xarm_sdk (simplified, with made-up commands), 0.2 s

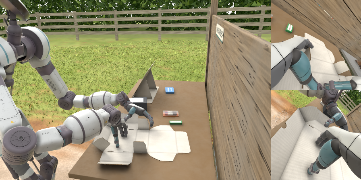R 624 -23 23, 9 -1 -100, 16 99 0, 92, tips 20 3 156, 29 117 155, 6 113 155. L 716 106 63, 3 -92 -38, -99 -7 10, 119, tips 21 30 142, 30 -146 143, 6 -147 144. Base. Camera 864 -1166 758, -11 93 -34, 99 11 -3
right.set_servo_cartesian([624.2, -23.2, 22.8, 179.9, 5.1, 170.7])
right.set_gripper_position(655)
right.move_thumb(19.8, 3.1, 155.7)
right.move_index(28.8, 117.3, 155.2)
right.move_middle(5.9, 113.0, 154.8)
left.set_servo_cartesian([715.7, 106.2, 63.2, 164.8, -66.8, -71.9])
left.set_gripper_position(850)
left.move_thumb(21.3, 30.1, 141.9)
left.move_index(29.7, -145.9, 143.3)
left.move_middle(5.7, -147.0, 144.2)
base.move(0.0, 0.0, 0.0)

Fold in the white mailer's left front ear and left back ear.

right.set_servo_cartesian([624.0, -25.6, 8.1, 181.2, 5.0, 170.8])
right.set_gripper_position(642)
right.move_thumb(21.8, 2.0, 156.2)
right.move_index(29.8, 112.8, 156.2)
right.move_middle(5.9, 116.6, 154.7)
left.set_servo_cartesian([717.8, 106.7, 60.0, 164.5, -66.8, -71.5])
left.move_thumb(21.0, 30.1, 141.9)
left.move_middle(5.6, -147.2, 144.2)
base.move(0.2, 0.0, 0.0)
